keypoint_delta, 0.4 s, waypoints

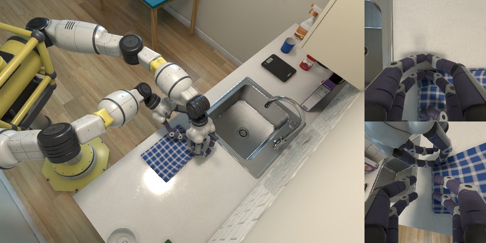R 127 1190 595, 77 58 -28, -60 50 -63, 50, tips 30 -38 235, 29 38 235, -29 37 235, -29 -38 235. L 217 1212 468, 21 94 -27, -73 -4 -68, 0, tips 30 12 234, 29 -9 235, -29 -10 234, -29 11 234. Camera 2160, 7 88 47, 100 -8 0

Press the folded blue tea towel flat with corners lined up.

R500501500503497503497502497t500500500i500500501m500503501r500500500 L507501493501500499501499499t500495498i500506498m500505498r500494498
